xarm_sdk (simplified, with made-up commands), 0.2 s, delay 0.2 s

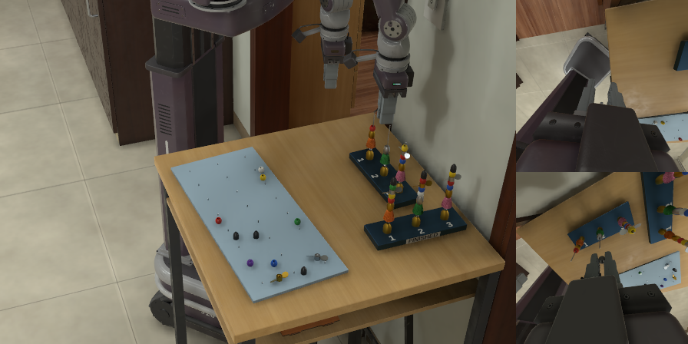R 468 -176 980, 0 -1 -100, 56 -83 0, 12. L 256 24 907, -1 0 -100, 48 -88 -1, 26. Camera 889 -1619 1937, -36 71 -60, 89 46 1
right.set_servo_cartesian([467.8, -176.3, 980.2, 179.7, 0.5, 34.1])
right.set_gripper_position(113)
left.set_servo_cartesian([256.3, 24.0, 907.3, -179.5, 0.3, 28.5])
left.set_gripper_position(239)

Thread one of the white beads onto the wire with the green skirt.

right.set_servo_cartesian([477.8, -166.6, 984.3, 179.9, 0.1, 34.1])
right.set_gripper_position(86)
left.set_servo_cartesian([256.4, 23.9, 907.3, -179.5, 0.3, 28.6])
